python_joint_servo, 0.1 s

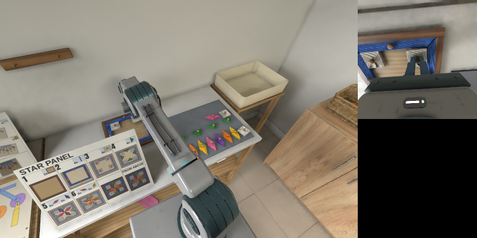R joints -9 71 -8 54 8 56 0, 739 68 41, 0 -1 -100, 3 -100 1, 11. Torso joints 568. Base. Camera -5 117 797, 60 -28 -75, -43 -90 0
arm.servo_j([-0.159, 1.233, -0.131, 0.937, 0.139, 0.978, 0.006])
arm.gripper.move(0.011)
torso.move(0.568)
base.move(0.000, 0.000, 0.000)

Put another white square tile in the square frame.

arm.servo_j([-0.154, 1.252, -0.130, 0.920, 0.139, 0.975, 0.004])
arm.gripper.move(0.000)
